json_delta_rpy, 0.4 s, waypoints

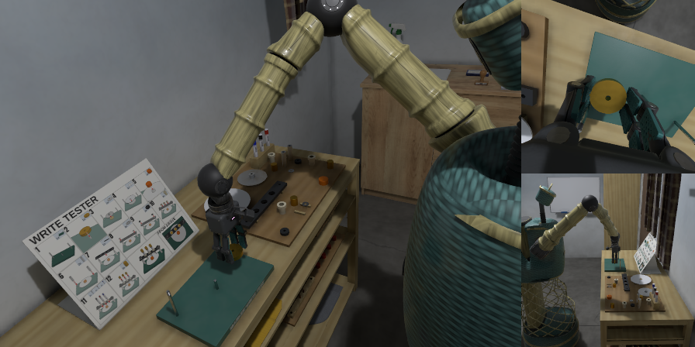R 648 51 96, 0 0 -100, -1 100 0, 53. Base. Camera 105 595 794, 51 -68 -53, -84 -52 -13

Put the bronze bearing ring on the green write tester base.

{"arm": {"position": {"x": 4.1, "y": 83.4, "z": -5.4}, "rotation": {"roll": 0.4, "pitch": -0.2, "yaw": 0.0}, "grip": 0.39}}
